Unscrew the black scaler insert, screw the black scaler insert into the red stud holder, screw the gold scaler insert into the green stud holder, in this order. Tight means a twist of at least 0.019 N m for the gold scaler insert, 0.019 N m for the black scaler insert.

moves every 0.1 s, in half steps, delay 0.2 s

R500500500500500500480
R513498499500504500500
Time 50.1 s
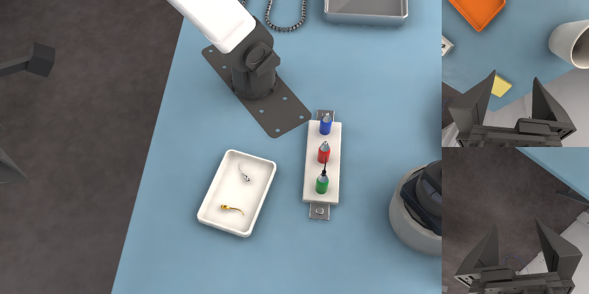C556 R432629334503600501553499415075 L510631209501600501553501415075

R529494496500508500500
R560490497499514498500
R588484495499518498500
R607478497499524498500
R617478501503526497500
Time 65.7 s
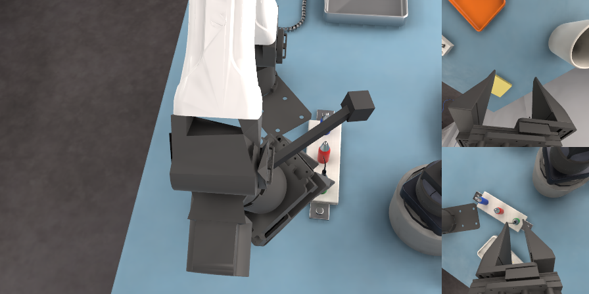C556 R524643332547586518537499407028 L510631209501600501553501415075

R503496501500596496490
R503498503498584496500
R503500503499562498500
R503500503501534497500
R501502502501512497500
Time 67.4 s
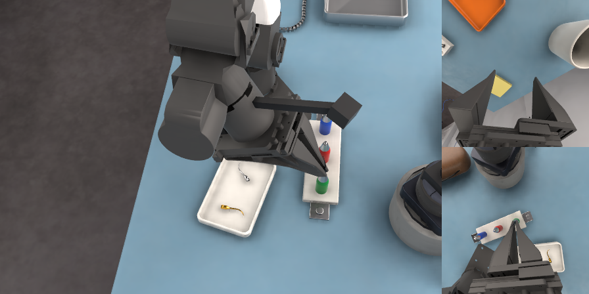C556 R524642333549586485476497403004 L510631209501600501553501415075

R503500501499390503500
R503500501501384502500
R503500501500378500500
R503500501502378499500
R504500500500380500500
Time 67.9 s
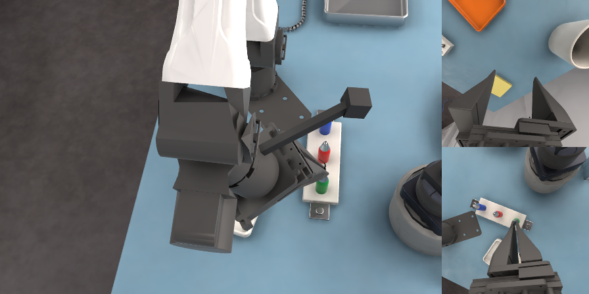C556 R525643333542586527558497419004 L510631209501600501553501415075

R504502500501384502500
R504502500501390502500
R504502500500402500500
R504502500500412500500
R504502500502434499500
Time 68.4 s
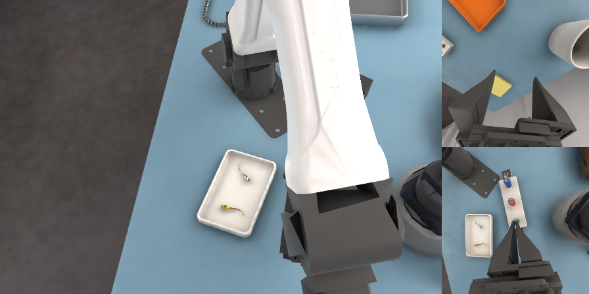C556 R525643333503587549600498498004 L510631209501600501553501415075

R504502500503464501500
R504502500502504499524
R504504500500546500500
R504506498502576499500
R499504498502594499500
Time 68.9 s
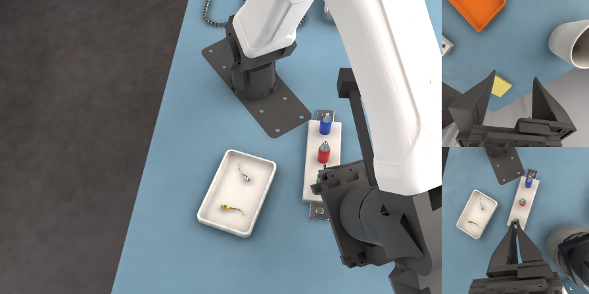C556 R525643333488587548596498528026 L510631209501600501553501415075

R497498499499602498500
R497492499497612499500
R499492498499616498500
R499494498501622497500
R499494498500622496500
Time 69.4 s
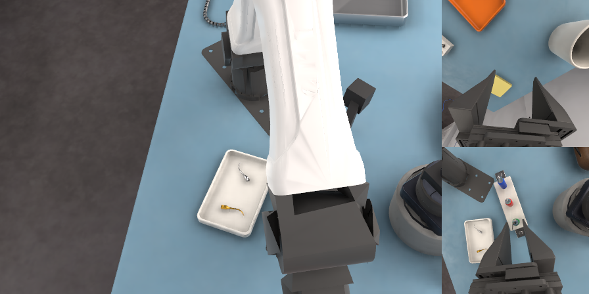C556 R524644333526587543587498451028 L510631209501600501553501415075

R500494500500620496500
R502494499498614496500
R500494500500606496500
R501496502500596496490
R503500505501584497500
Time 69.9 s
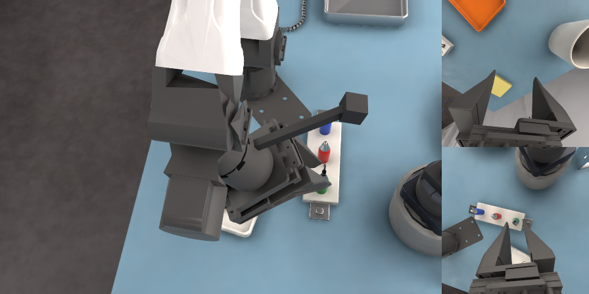C556 R524643332551586503510498401028 L510631209501600501553501415075

R503504507501562497500
R502504504501534497500
R501504502
hold
R502504504499502498500
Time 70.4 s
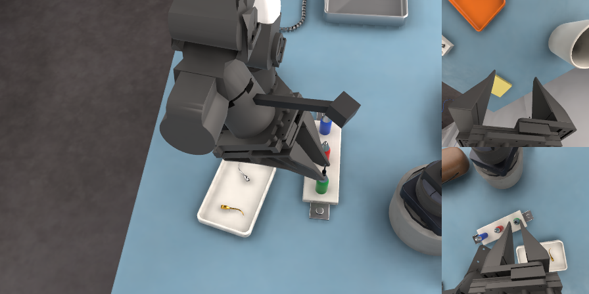C556 R524642333547586478460498408018 L510631209501600501553501415075

hold
hold
hold
R502500499499500498482
hold
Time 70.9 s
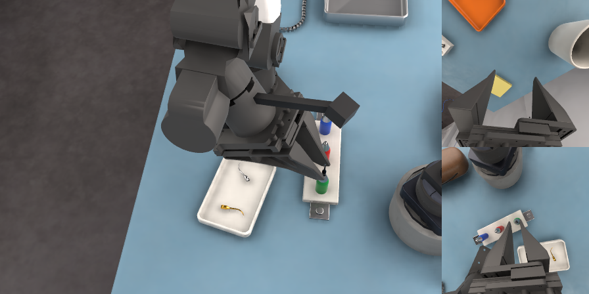C556 R524643333547586478460498408018 L510631209501600501553501415075

hold
hold
R502500504502496499500
R503498503502472499500
R505496502501442497500
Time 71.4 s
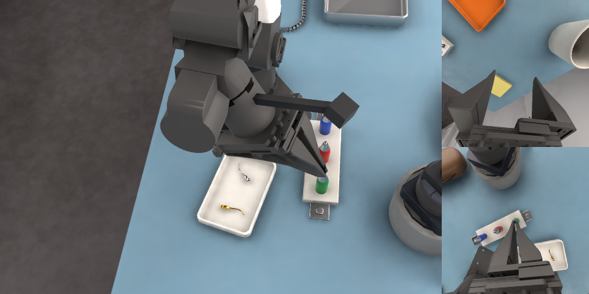C556 R524642333546585477460497408004 L510631209501600501553501415075

R504496500502418499500
R505498502500404500500
R504498500498394501500
R504496498498386501500
R504496498500380500500
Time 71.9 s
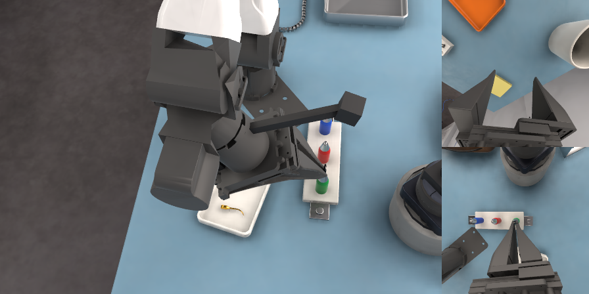C556 R524643333550586508522497403004 L510631209501600501553501415075

R504496498500378500500
R504498500500378500500
R504498500500382500500
R503498501500388500500
R503498501503394501500
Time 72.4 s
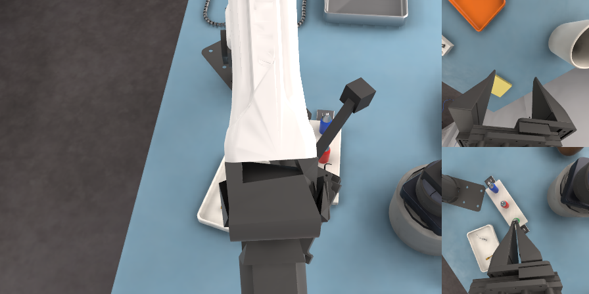C556 R525643333521587544593497463004 L510631209501600501553501415075

R503498501503406501500
R503498501501420502500
R503498501500448500500
R500498500502482499524
R503498501502524499500
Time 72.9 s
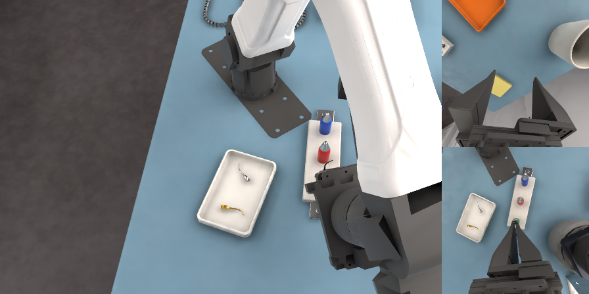C556 R525643333487588546595498531004 L510631209501600501553501415075

R503498501502560499500
R500498500502586499500
R497498499502598499500
R499494498502606499500
R501492497501612497500
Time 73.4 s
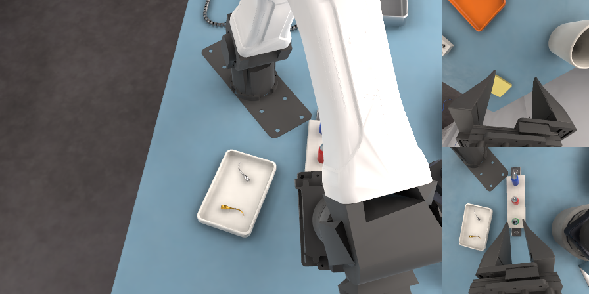C556 R525644333509587549599498485028 L510631209501600501553501415075

R499492498501620497500
R499494498499624498500
R500494500500620496500
R501496502500618496500
R501496502500612496500
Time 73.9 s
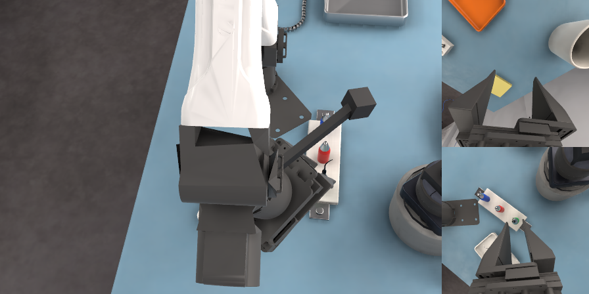C556 R524643332546586521546498411028 L510631209501600501553501415075

R501498502500604496490
R502500504500590496500
R503504507501576497500
R503504507501548497500
hold
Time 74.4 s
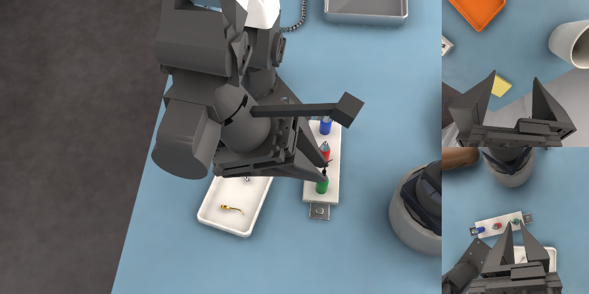C556 R524642333548586482468498405018 L510631209501600501553501415075

hold
hold
hold
R502504504502500499482
hold
R501504502
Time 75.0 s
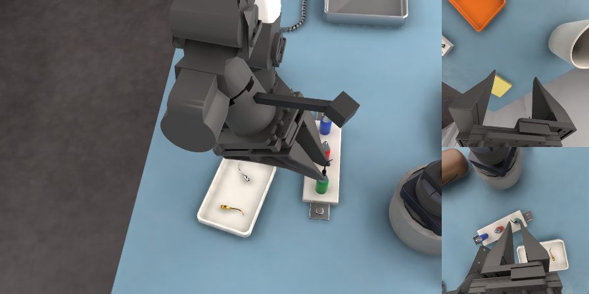C556 R524642333547586478460498408009 L510631209501600501553501415075

hold
R502502504501486497500
R501498502501456497500
R503498501500426500500
R503496501500408500500
